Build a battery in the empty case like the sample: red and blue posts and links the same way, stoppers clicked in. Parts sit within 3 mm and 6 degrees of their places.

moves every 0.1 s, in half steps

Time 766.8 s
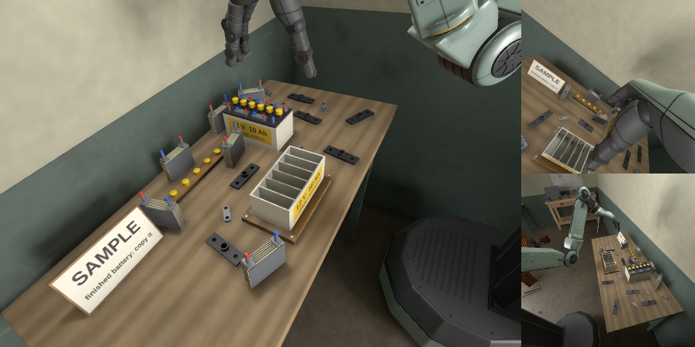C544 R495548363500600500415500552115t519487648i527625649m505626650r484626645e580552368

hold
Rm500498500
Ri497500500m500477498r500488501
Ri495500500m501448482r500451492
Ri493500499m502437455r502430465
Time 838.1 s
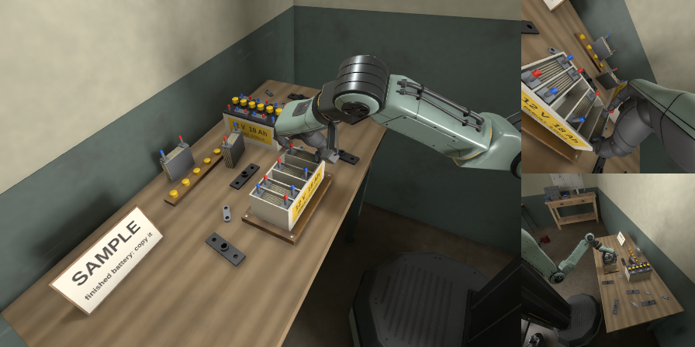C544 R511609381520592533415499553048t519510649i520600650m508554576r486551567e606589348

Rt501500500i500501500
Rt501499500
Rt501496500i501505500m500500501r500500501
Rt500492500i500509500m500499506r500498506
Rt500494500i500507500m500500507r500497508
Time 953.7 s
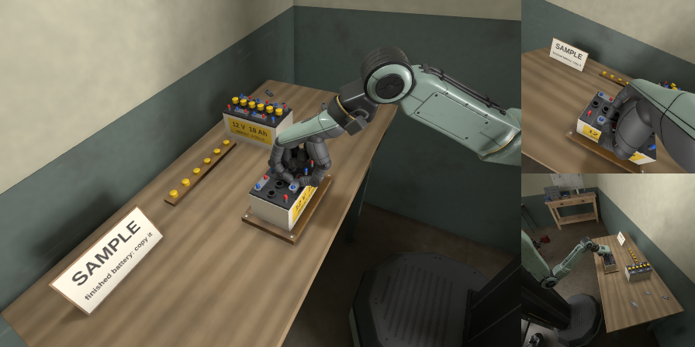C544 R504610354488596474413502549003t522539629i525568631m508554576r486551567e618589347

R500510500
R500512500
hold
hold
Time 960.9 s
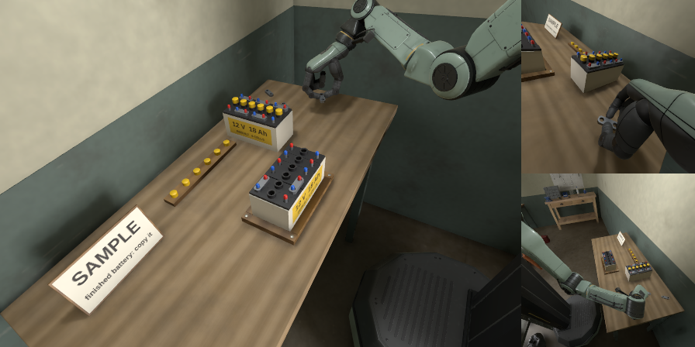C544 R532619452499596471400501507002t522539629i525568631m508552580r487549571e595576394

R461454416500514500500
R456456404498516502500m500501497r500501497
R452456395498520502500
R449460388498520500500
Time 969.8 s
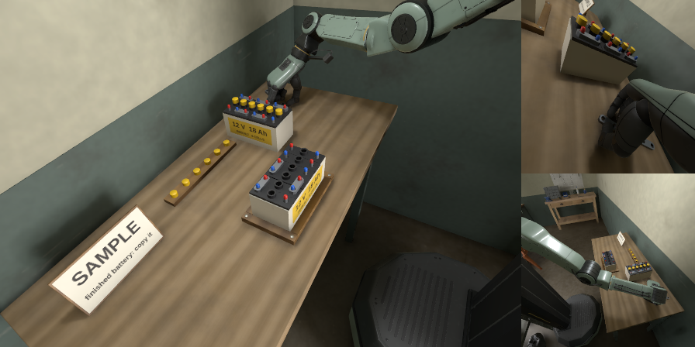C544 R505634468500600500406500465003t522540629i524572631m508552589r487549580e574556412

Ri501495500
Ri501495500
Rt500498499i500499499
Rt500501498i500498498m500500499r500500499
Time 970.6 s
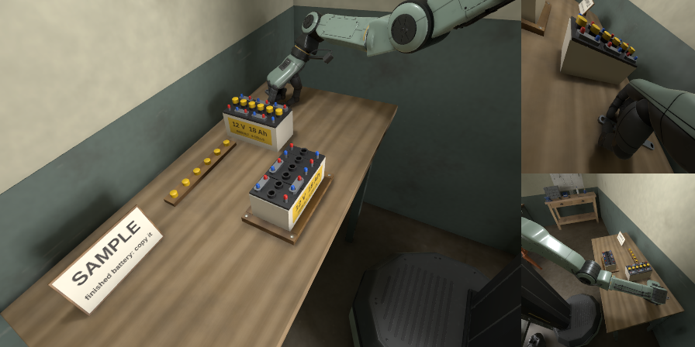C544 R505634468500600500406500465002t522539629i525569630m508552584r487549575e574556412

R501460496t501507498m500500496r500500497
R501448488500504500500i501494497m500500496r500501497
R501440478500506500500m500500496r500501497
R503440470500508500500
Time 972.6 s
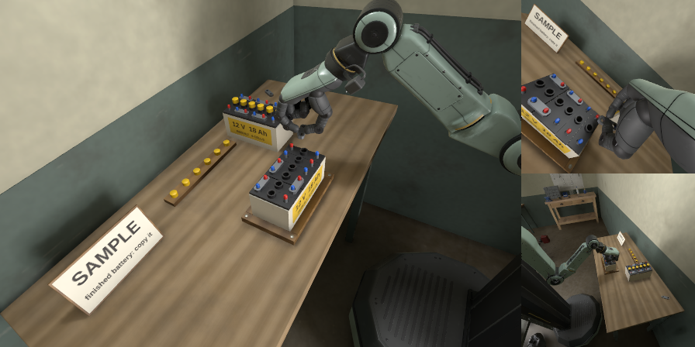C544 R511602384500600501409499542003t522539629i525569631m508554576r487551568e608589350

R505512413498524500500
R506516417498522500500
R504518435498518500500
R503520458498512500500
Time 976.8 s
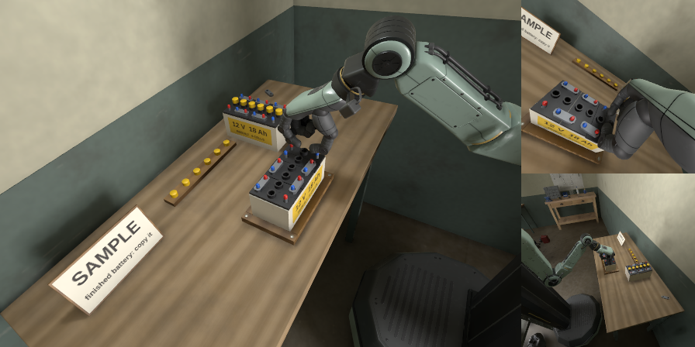C544 R512603377499600498419500559008t522537629i523576631m508552585r487550575e612589348

R496470610502492498500m500500504
R495474614504492499500
R496478603504494499500r500500501
R497482587502496500500
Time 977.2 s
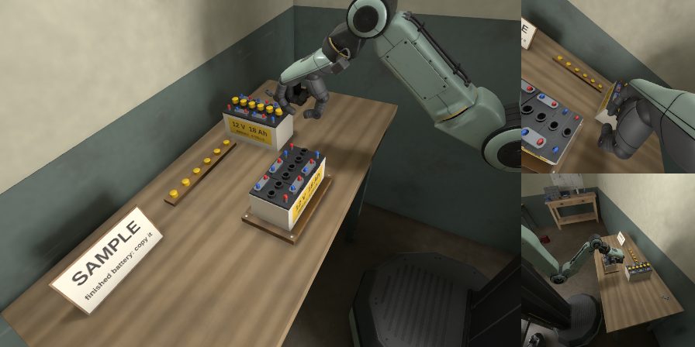C544 R511598398500600499416500554008t522537629i523576631m508552589r487549579e601588354

R496486563502496500500
R498492538
R500496516
R501498504
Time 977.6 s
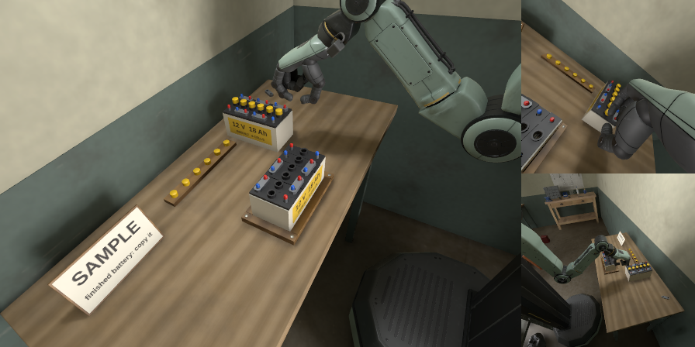C544 R511595410500600499415500552008t522537629i523576631m508552589r487549579e597587359

hold
hold
B504500500
B514500500
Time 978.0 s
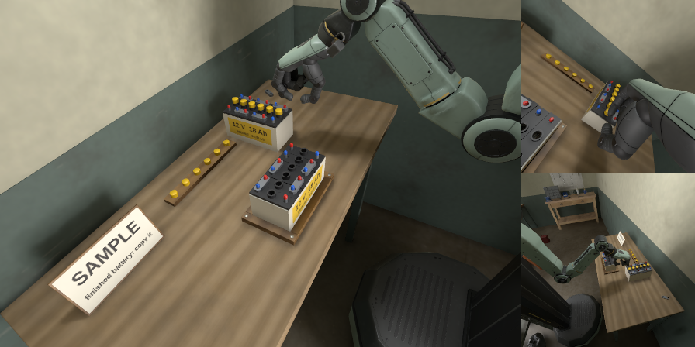C544 R510595411500600500415500553008t522537629i523576631m508552589r487549579e597587359

B524500500
B526500500
B518500500
hold
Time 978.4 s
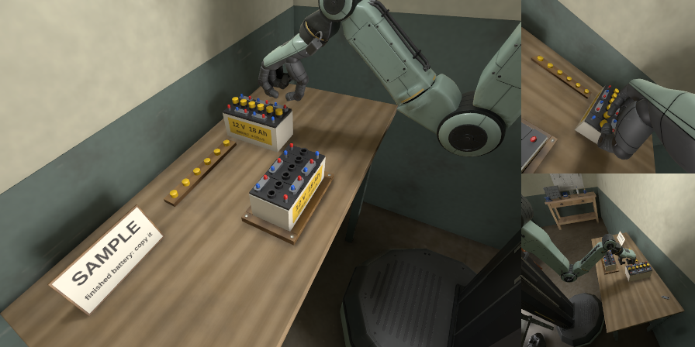C544 R501596416500600500415500553008t522537629i523576631m508552589r487549579e588587364

hold
hold
hold
hold
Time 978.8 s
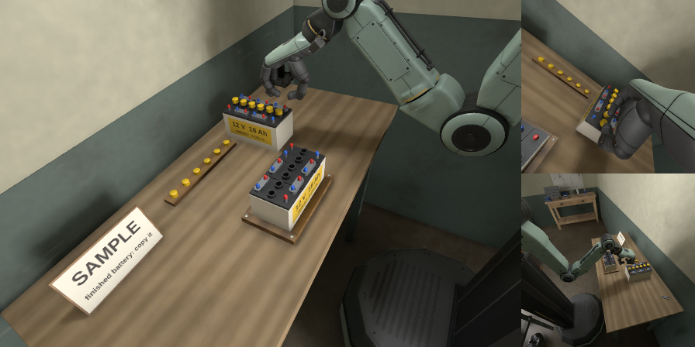C544 R503595415499600500415499553008t522537629i523576631m508552589r487549579e589587364

hold
hold
hold
R498498516498510502500t500496500i500504500
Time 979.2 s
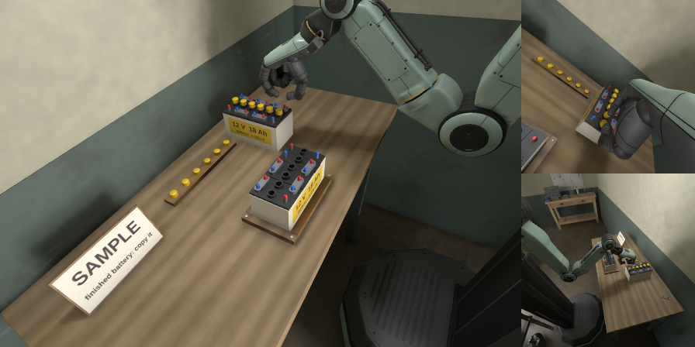C544 R502595415500600500415500553008t522537629i523576631m508552589r487549579e588587364

R494500538498522502500
R492510566495538503500
R492524590492554507500
R491534607494564509500
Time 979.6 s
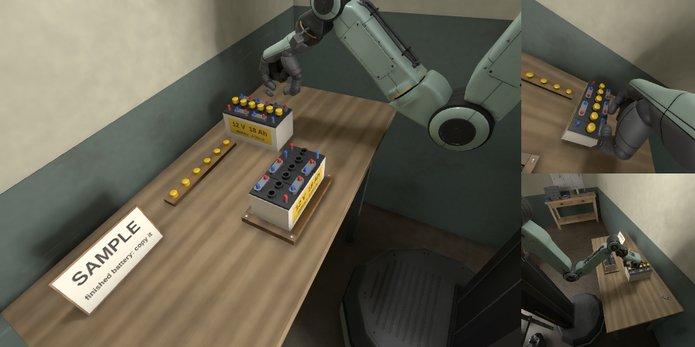C544 R501598429496600496433501574014t522533629i523580631m508552589r487549579e585586368

R489542614495568511500
R489548616497570512500
R489550614497570512500
R489550612499570512500
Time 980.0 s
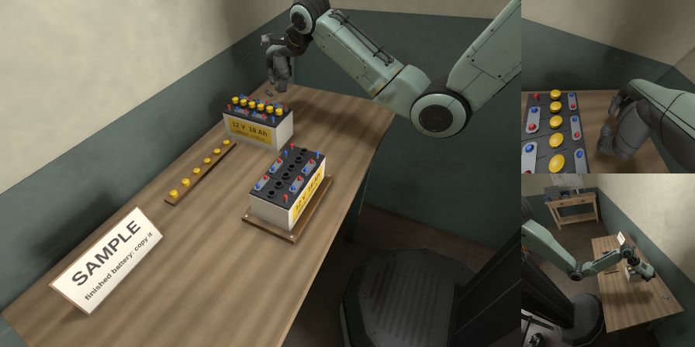C544 R498608454486599495478501598014t522533629i523580631m508552589r487549579e578583375

R490550610502568511500
R491546598504562509500
R491540586506556510500
R491538578506550510500
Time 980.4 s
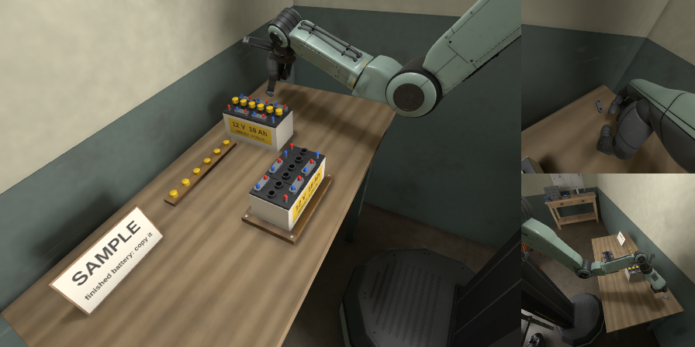C544 R495618476478597504525501597014t522533629i523580631m508552589r487549579e568576386

R493534568505544507500
R493530560505540505500
R492526556505536505500
R492522545505530505500
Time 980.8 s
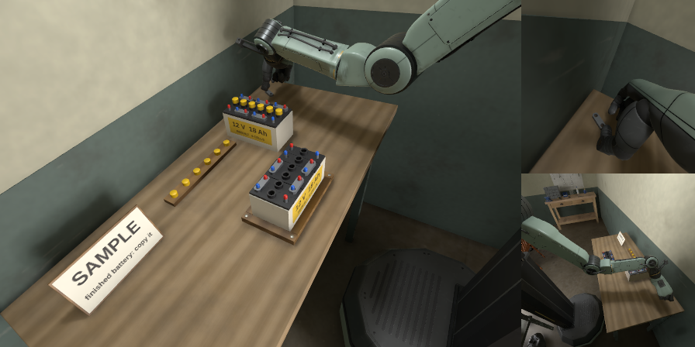C544 R494625490476596514553501585014t522533629i523580631m508552589r487549579e558567395

R495516534503522503500
R498508518502512500500
hold
hold
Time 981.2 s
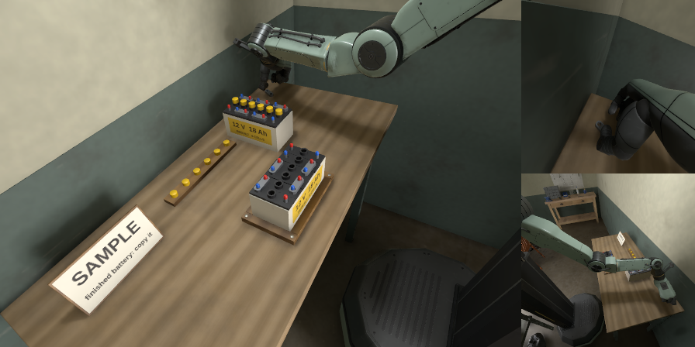C544 R493627495477596518562500579014t522533629i523580631m508552589r487549579e553562400

hold
hold
hold
hold
R500510498
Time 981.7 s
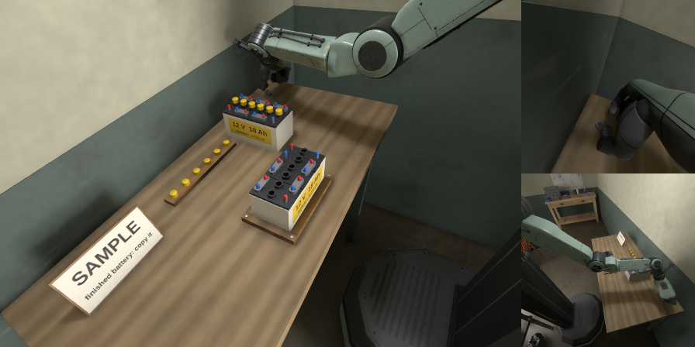C544 R493627495477596518561500579014t522533629i523580631m508552589r487549579e553562400

R498520498
R496526499
R496528499
R500524498
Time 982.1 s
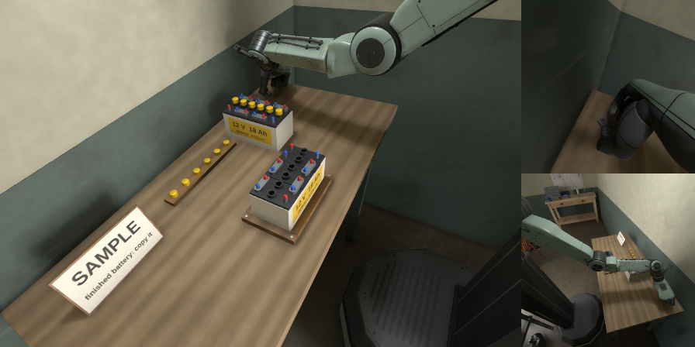C544 R493632495477596518561500579014t522533629i523580631m508552589r487549579e552561401

R500516498
R500508500
hold
hold
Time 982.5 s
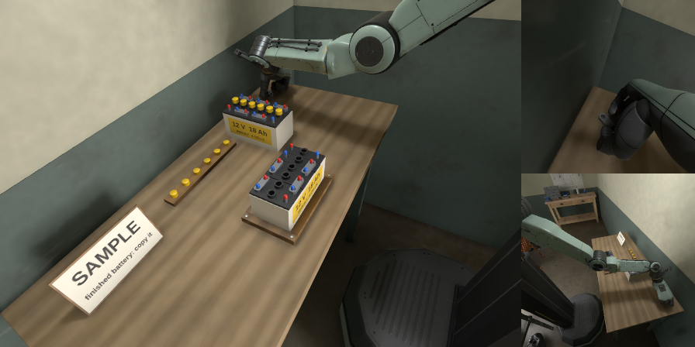C544 R493635495477596518561500579014t522533629i523580631m508552589r487549579e552560401

hold
Rt500504500i500496500
Rt500505500i500495500
Ri500495500
Ri501495500
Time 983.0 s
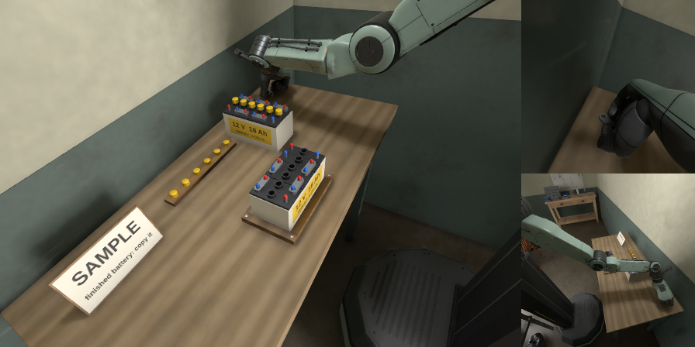C544 R493635495477596518561500579008t522537629i524576631m508552589r487549579e552560401

Ri501495500
Rt500501500i501495500
Rt500502500i500495500
Rt500503500i500495500
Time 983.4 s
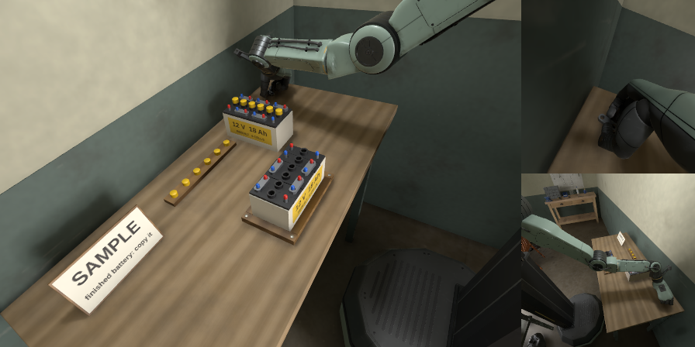C544 R493635495477596518561500579003t522538629i524570631m508552589r487549579e552560401

Rt500500499i500499499
Rt501503498i501498498m500500498r500500498
Rt501505497i501496497m500500496r500500496
hold
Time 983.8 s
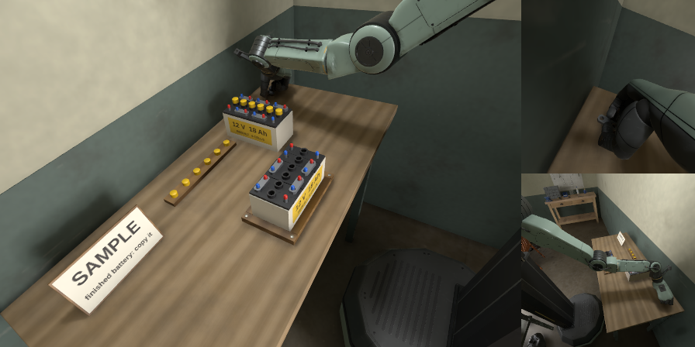C544 R493635495477596518561500579003t522539629i525569630m508552587r487549577e552560401

R500488500t501507498i501494498m500500496r500500497
R500470498500498500500m500500496r500500497
R502456490500496500500m500500496r500500497
R503452478500490500500t501507497i501494497m500500496r500501497
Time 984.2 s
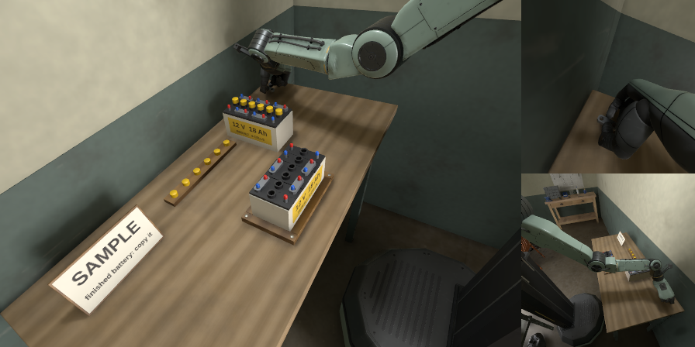C544 R493630494477596518561500580002t522539629i525569631m508552583r487549574e554563399

R503450468500486500500m500500496r500501497
R504450462500484500500
R505454452500478500500m500501497r500501497
R507460442500472500500
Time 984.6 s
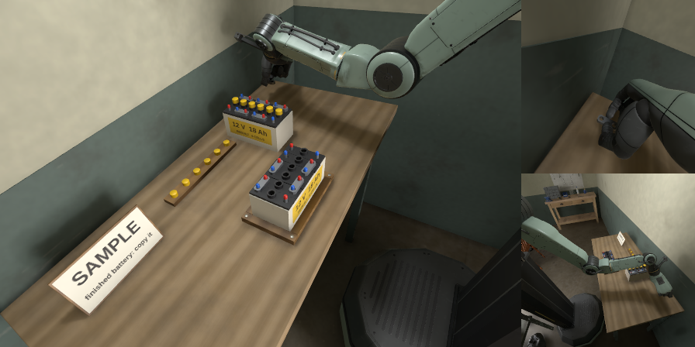C544 R494618485474596515549500587002t522539629i525569631m508552578r487550570e561571391

R506462434500470500500
R507464424498468500500m500501499r500501499
R507466413498462500500
R509466406500456500500
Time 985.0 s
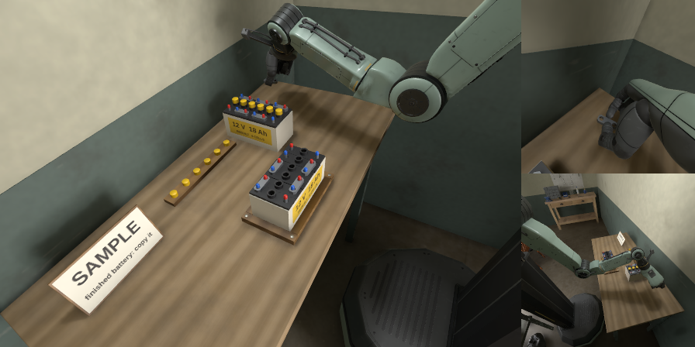C544 R495610468472596508526500597003t522539629i525569631m508554576r487551568e571580380

R511466394500452500500
R512470382498448500500
R511474377498446500500
R509478377498444500500
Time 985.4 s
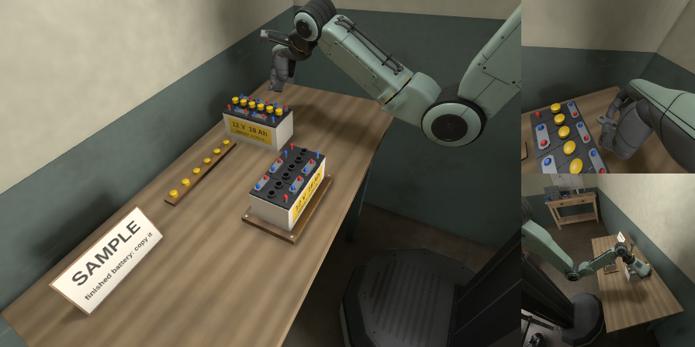C544 R498603443471596498489499599003t522539629i525569631m508554576r487551568e584586368

R509482377498444502500
R509486377498444502500
R509490375498444500500
R509494377498444500500
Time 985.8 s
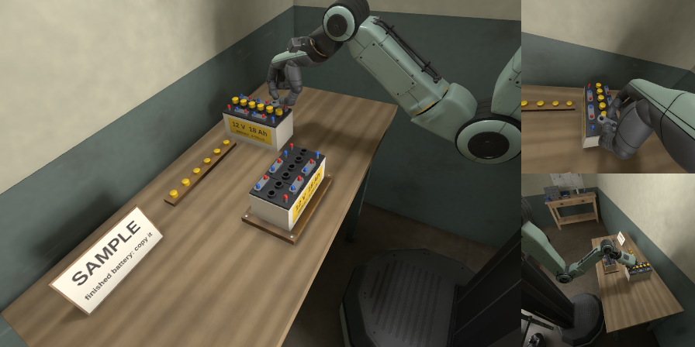C544 R499600419474596488454499589003t522539629i525569631m508554576r487551568e596588358

R509500375498442502500
R508508381498446502500
R506516391498452500500
R505524413498460500500
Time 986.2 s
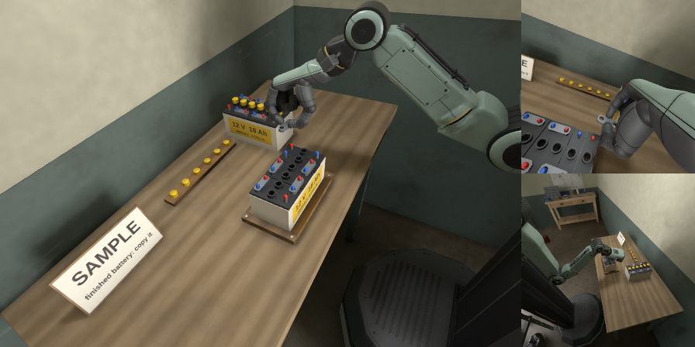C544 R502600392481596479423498563003t522539629i525569631m508554576r487551568e606589352

R501528447496474501500
R499526475496488501500
R500514492
hold
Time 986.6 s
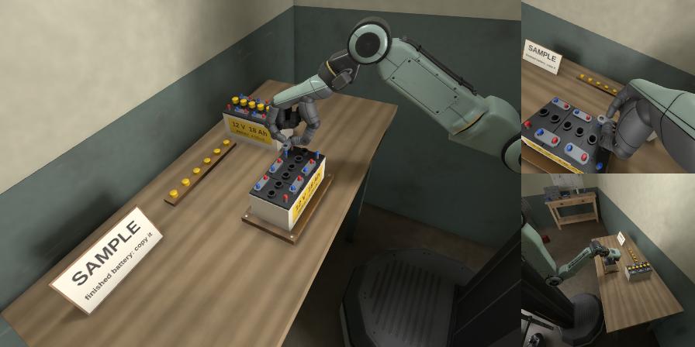C544 R502605382484596475413499550003t522539629i525569631m508554576r487551568e610589350

R500502500
hold
hold
hold
R500502500500500498500
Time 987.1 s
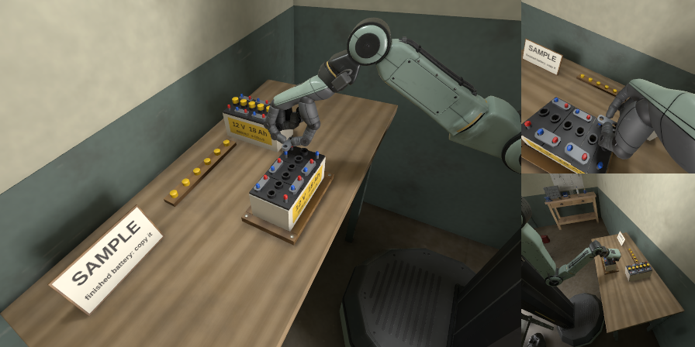C544 R502606382484596475413499550003t522539629i525569631m508554576r487551568e610589350

R500506502498498498500
R500508502498498498500
R500508502498498498500
R500508502
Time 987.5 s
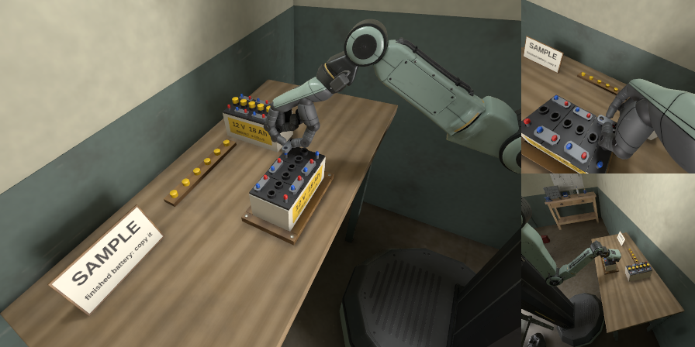C544 R502607382487596474413501549003t522539629i525569631m508554576r487551568e609589350

R500510502
R500510500
R500510500
R500510500500502500500
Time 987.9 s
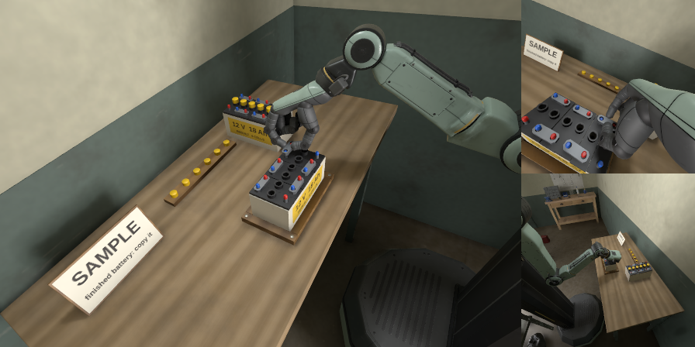C544 R502609382487596474412501548003t522539629i525569631m508554576r487551568e609589350

R500512500
R500512500
R502510500
R502506500
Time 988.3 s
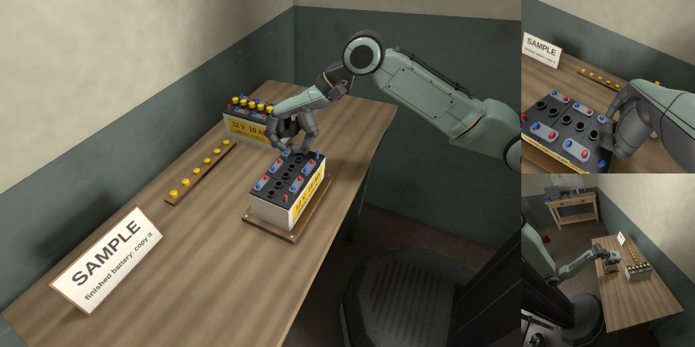C544 R502612382486596474413501549003t522539629i525569631m508554576r487551568e610589350

R500504500
hold
hold
R500502500t500504498i500496498
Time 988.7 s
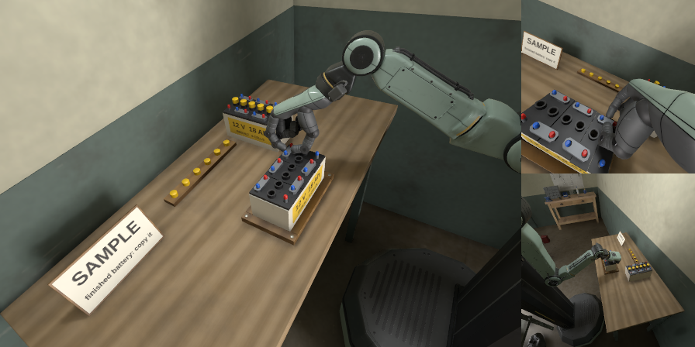C544 R502612382487596474413501549003t523539629i525569631m508554576r487551568e610589350

R500500500498500502500t500501500i500499500
Rt500499500i500501500
hold
Rt500498500i500502500
Ri500502500
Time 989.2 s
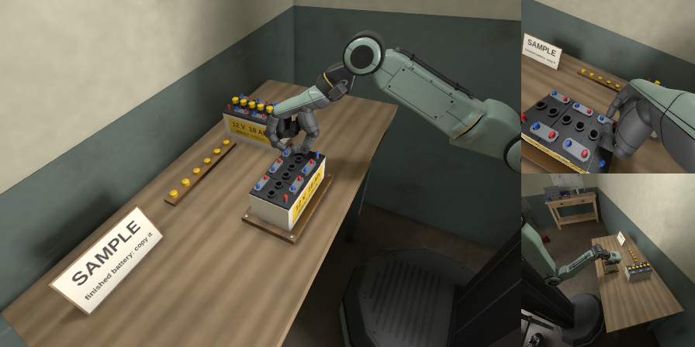C544 R502612382486595473413501549005t523538629i525570631m508554576r487551568e610589349

Rt500495500i500504500
Rt500494500i500504500
Rt500494500
R500496500t500495501i500503500m500500501r500499501
